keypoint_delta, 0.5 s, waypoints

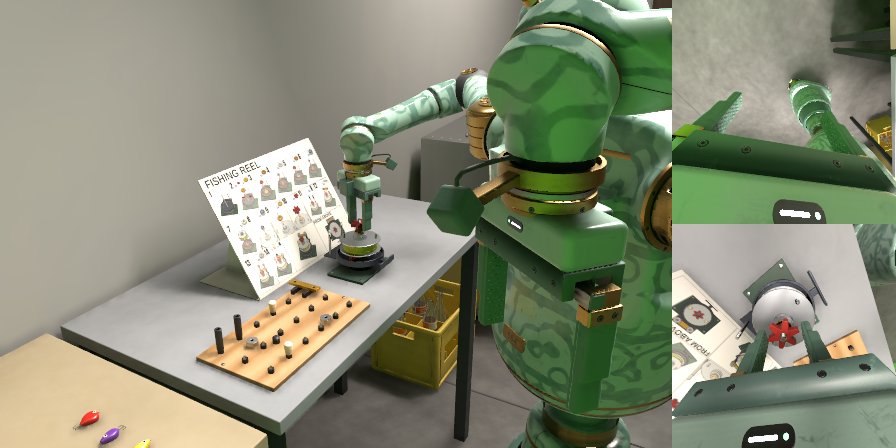R 35 544 1334, 0 100 0, 57 0 -82, 47. L 141 270 393, 0 100 0, -29 0 96, 110. Base. Camera 670, -1 38 92, 100 4 0

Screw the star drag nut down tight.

R500500500470500441528501558 L500500500 B500500500
